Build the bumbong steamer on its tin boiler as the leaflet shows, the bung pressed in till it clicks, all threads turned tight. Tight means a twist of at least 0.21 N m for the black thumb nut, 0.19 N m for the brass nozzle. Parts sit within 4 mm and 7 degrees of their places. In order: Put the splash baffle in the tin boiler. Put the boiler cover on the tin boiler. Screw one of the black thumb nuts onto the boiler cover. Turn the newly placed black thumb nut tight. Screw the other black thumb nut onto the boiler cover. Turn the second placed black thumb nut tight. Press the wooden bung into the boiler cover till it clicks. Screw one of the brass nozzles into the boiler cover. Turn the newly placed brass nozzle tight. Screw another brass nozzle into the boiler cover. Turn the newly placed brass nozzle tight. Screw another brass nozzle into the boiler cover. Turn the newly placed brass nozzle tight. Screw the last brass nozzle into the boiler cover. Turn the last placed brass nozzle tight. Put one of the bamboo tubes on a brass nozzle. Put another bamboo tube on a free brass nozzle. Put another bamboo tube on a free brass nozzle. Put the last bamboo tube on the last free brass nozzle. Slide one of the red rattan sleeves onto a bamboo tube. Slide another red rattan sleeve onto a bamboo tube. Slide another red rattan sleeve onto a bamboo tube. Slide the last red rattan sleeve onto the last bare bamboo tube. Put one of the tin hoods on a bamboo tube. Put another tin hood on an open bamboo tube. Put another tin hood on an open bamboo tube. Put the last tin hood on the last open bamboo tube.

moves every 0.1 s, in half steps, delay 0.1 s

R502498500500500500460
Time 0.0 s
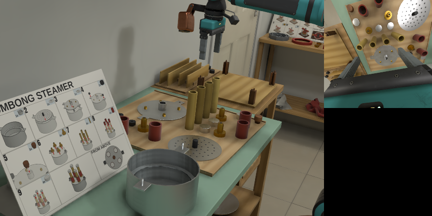C522 R551605640500600500449500414110

R500506486500500500460
R496520468500500500460
R492540438500500500460
R487558413500500500463
R482574391
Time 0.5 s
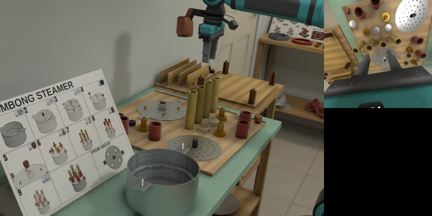C522 R549611631500600500449500414031

R481582377
R480586372
R480588370
R478590372
R478588374
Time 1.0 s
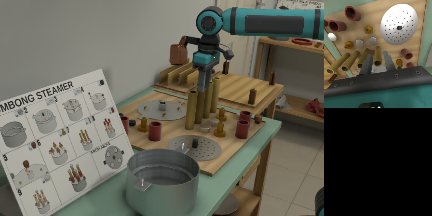C522 R544631604501600501449501414032

R481586383
R485582395
R488578419
R491572441
R496560466
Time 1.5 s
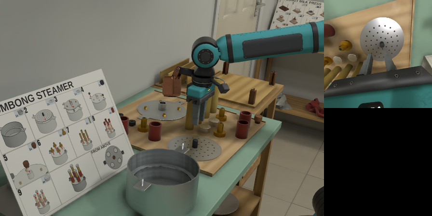C522 R540649582501600501449501414032

R500548484
R501530496
hold
hold
hold
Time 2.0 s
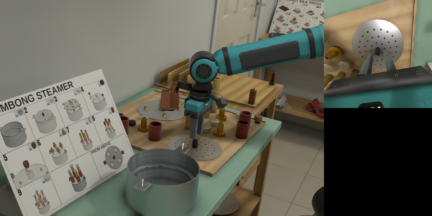C522 R540656580500600500449500414032

hold
hold
R504496501
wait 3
R502500500
R504512500
R504526500
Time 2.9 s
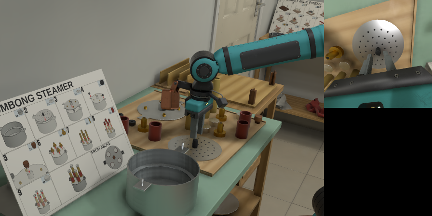C522 R540656580500600500449500414032

R504536501
R504538501
R502530502500500502500
R502520500
R502510500
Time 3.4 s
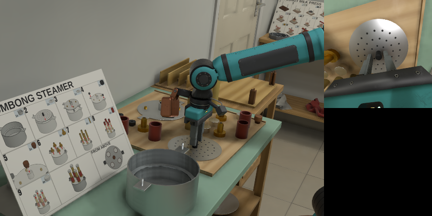C522 R541664580500600500449500414032

R502504500500500500468
hold
hold
hold
R502494500
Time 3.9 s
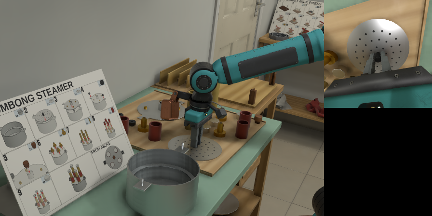C522 R540665580500600500449500414017

R502476500
R501450496
R496414486
R491388473
R481378446500502500500
R472384419
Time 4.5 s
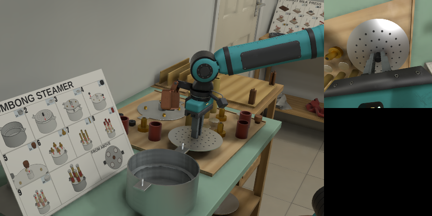C522 R539650577500600500449500414017

R463404394500502500500
R457424378500502500500
R453444367
R450456361498502500500
R448466357498502500500
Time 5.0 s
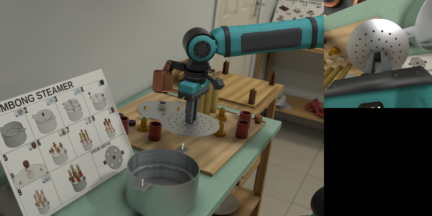C522 R530632553500600501448501415017

R448472357
R448484359498502500500
R451494363498502500500
R456512374
R462526392498502500500
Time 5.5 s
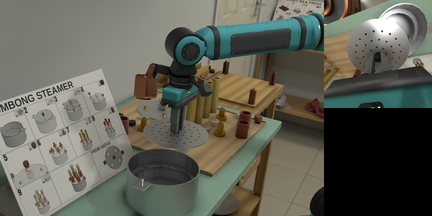C522 R518628522500600501446501416017

R474544423
R484552450
R493550477
R499540490
R502522498
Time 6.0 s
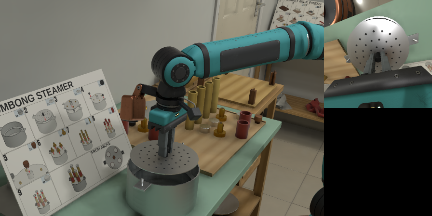C522 R513638508500600500446500416017

hold
hold
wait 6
R504500501
R506508501
R506522501
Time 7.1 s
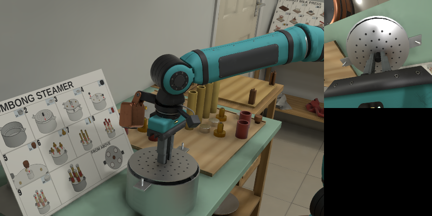C522 R513641508500600500446500416017

R504534500
R504544500
R502548502
R502540502
R502528502
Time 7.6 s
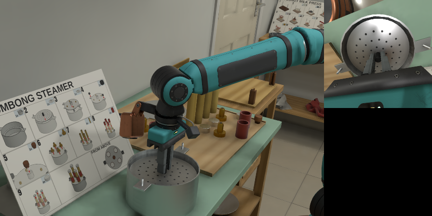C522 R513650508500600500446500416017

R502516500
R504508500
hold
hold
R502498502
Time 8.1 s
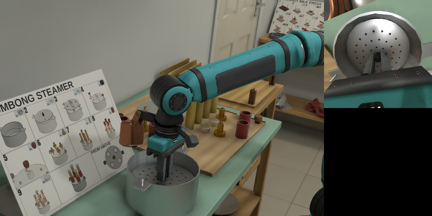C522 R513653508500600500446500416017

hold
hold
R502498500500500500515
hold
hold
hold
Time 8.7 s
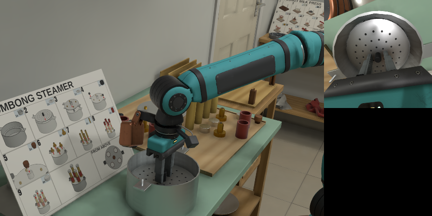C522 R513654508500600500446500416032

R502494502500500500514
R502474502
R503450506
R503432522
R502428546
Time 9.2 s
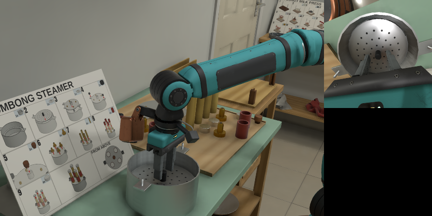C522 R513647509500600500446500416046

R502442584
R501460619
R502482645
R501496657
R502504659
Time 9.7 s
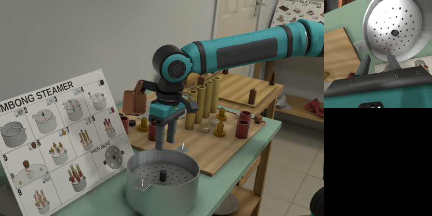C522 R513640534500600499446500416046

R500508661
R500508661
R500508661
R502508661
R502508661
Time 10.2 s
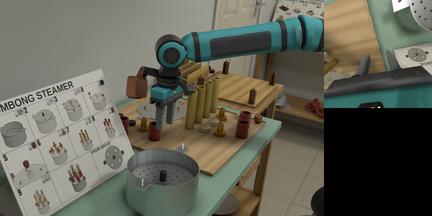C522 R513642569500600499446499416046

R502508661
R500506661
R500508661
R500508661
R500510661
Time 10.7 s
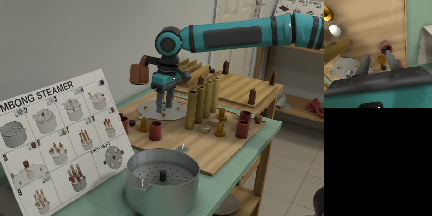C522 R513644605500600499446499416046

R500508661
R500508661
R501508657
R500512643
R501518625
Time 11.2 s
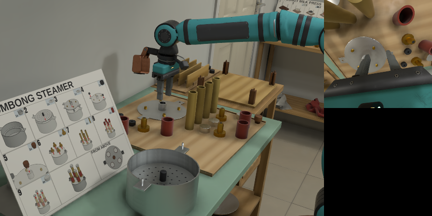C522 R513646639500600499446499416046

R500532597
R500540568
R500544536
R502536516
R500522502
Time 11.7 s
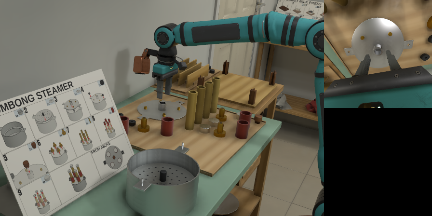C522 R513654654500600500446500416046

hold
R500502498
hold
R502498500
R502500500
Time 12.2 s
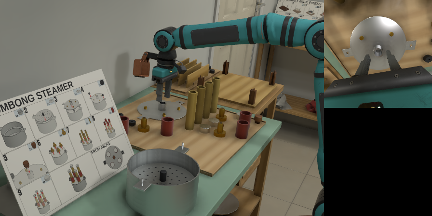C522 R513656654500600500446500416046

R502512500
R500528500
R500538500
R500540500
R502530498
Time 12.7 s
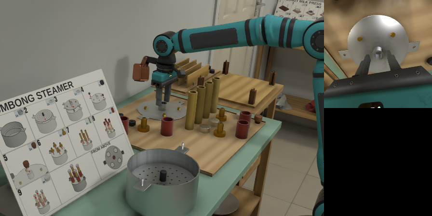C522 R513662654500600500446500416046

R502520498
R502508498
R502502500500500502460
R502500500500500502460
R502498500500500500460
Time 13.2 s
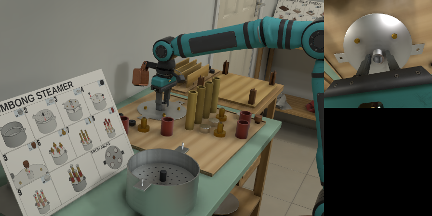C522 R513665654500600500446500416031

R502498500500500500490
R502494500500500500490
R502474500500500500490
R502446498
R501406492
R502378484500498500500
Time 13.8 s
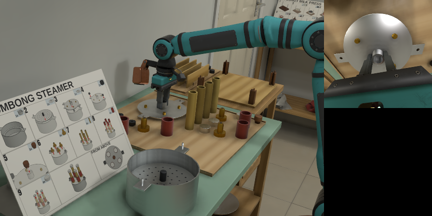C522 R513660654500600500446500416031

R502360466
R501358447500496500500
R502370417500496500500
R501392393500494500500
R502426369500494500500
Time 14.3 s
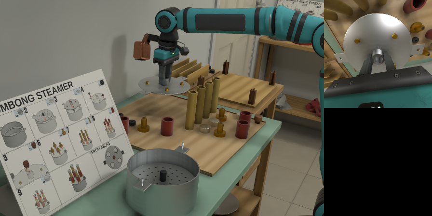C522 R513632643500600500448500415031

R502454355500494500500
R503480346500494500500
R504494342498494500500
R504500342498494500500
R504502342498494500500
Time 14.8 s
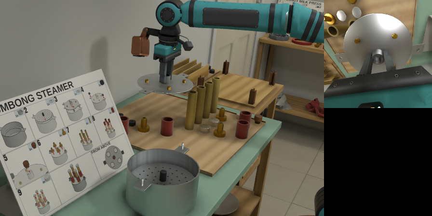C522 R513624610500600501452501412031

R502502342498494500500
R502504342498494500500
R502504342498494500500
R504502342498494500500
R504502342498494500500
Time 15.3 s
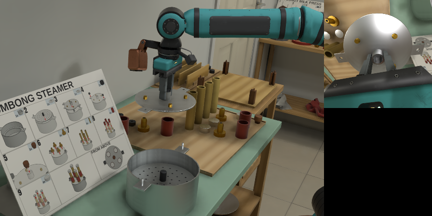C522 R513626576500600501456501410031

R502502342498494500500
R502502342
R503502344500496502500
R503502344500496502500
R503504348498494500500
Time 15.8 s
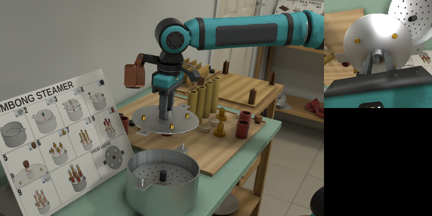C522 R513626541500600501459501409031

R502508359
R502512375498496500500
R503522399
R502528423
R502532453
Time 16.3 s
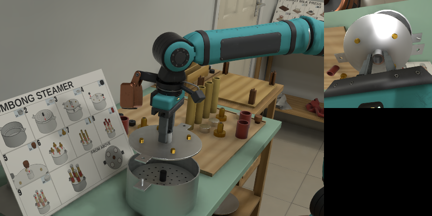C522 R513630513499600501462501407031

R501532478
R503520494
hold
hold
hold
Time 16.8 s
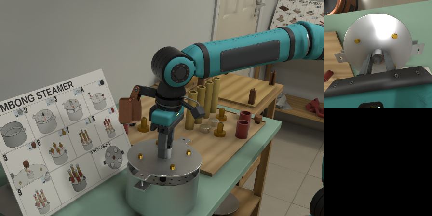C522 R513635508500600500462500407031

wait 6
R502498502500498500500
R502502502
R502506500
R502506500
R502506500
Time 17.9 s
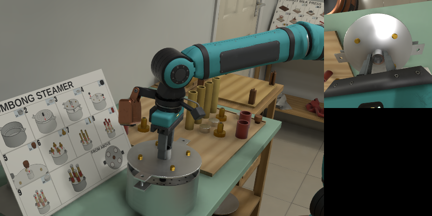C522 R513637508500600500463500407031

R502504502
hold
hold
hold
R504504500
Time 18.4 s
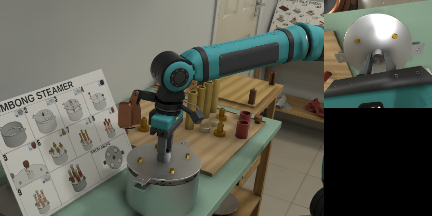C522 R513638508500600500463500407031

R504512500
R504518500
R502514502
R502506502
R502500502
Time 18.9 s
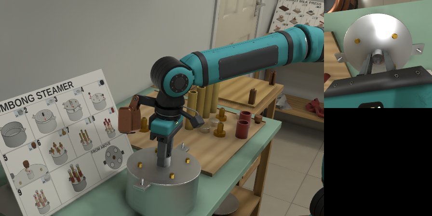C522 R513642508500600500463500407031

hold
hold
R502500500500500500515
hold
hold
hold
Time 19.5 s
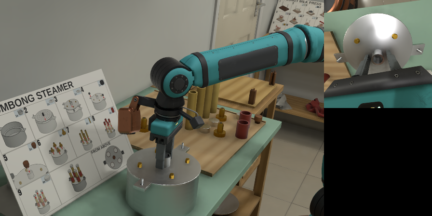C522 R513642508500600500463500407046

R504484501
R504464501
R504442503500498500496
R505430507500496500500
R503428528500490500500
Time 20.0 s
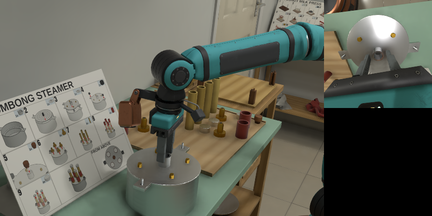C522 R513634509500600500464500407042

R501428556500486500500
R496440593500478500500
R492462626500472500500
R488486649500466500500
R488506659500462500500
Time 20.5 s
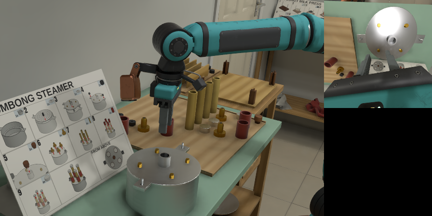C522 R512624529500600500481500402042

R486518661502458500500
R482524661502454500500
R476524660502452502500
R469524659500450502500
R459524656500450502500
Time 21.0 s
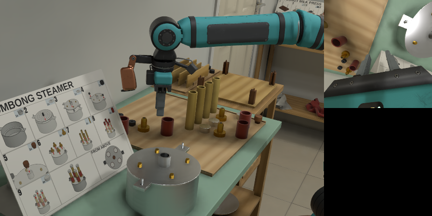C522 R507629564500600499515499401042

R449526654502448500500
R436526649502450500500
R430526646502450500500
R423526643502454502500
R421528639502456502500
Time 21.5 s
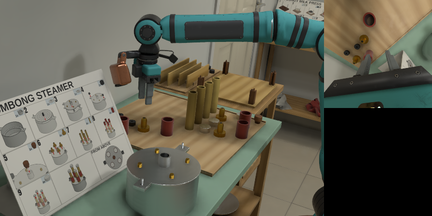C522 R493635597500600499551499414042

R420534633502460502500
R423546625502464500500
R433560607502470500500
R446570583500476500500
R465572555500482502500
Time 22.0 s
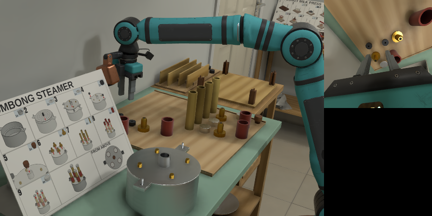C522 R477646623501600499572499431042

R478566531500488502500
R490556515502492502500
R497546506
R500532502
R502516500
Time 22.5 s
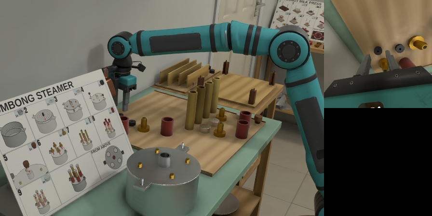C522 R474659628500600500576500435042

hold
hold
R504516501
R504532501
R504536500
R502524500
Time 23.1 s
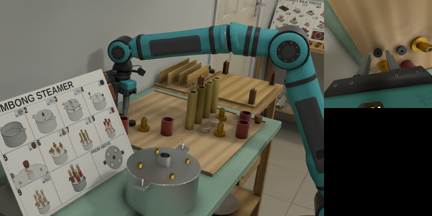C522 R474663628500600500576500435042

R502510500
R502504502500500500460
R502500502500500500460
R502498500500500500461
hold
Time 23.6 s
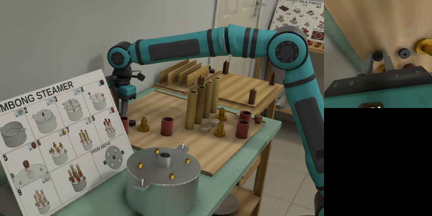C522 R474666628500600500576500435025

R502492500
R502472500500498500500
R504444500500492500500
R505406493500480500500
R506378485500468500500
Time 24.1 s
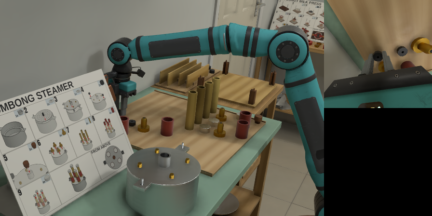C522 R474658627500600500579500439025

R508358467500456500500
R511356446500448500500
R518368417500442500500
R523390392500436500500
R526424370498432498500
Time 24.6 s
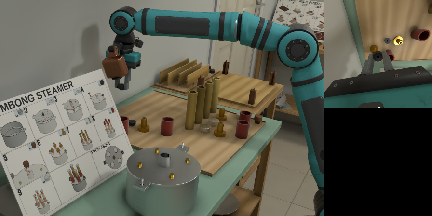C522 R477629614499600501597501474025

R530450355498428498500
R531478347498424498500
R533490343500422500500
R532496341498420500500
R531498341498418500500
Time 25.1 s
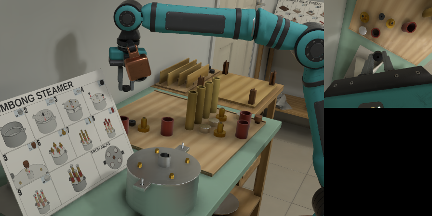C522 R483623580500600501595500532025

R531498343498416500500
R531498343500416500500
R532498341500418498500
R532496341498420498500
R533498343498422498500
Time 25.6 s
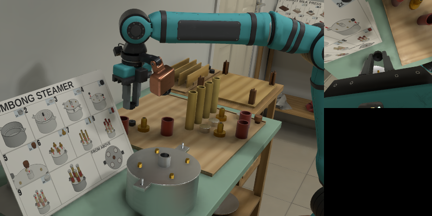C522 R489623545500600501557499582025

R533498343498424500500
R532498341498428500500
R531498341498430500500
R531500343498436500500
R531506347498440500500
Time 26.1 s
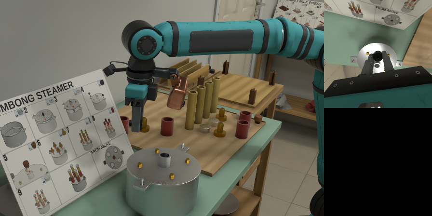C522 R495623510500600500505500600025

R529518359498450500500
R525532378500460500500
R519546411500470500500
R513556440500478500500
R508552471498486500500
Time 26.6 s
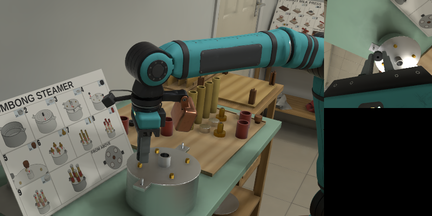C522 R499631485500600501474499597025

R504540487
R504522498
hold
hold
hold
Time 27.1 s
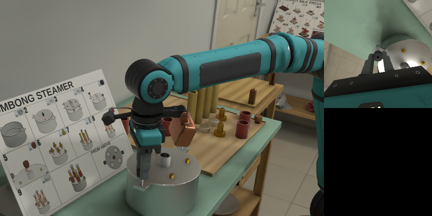C522 R500637483500600500472500596025

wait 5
R504500501
R504504500
R504508500
R504510500
R502512502
R502514502
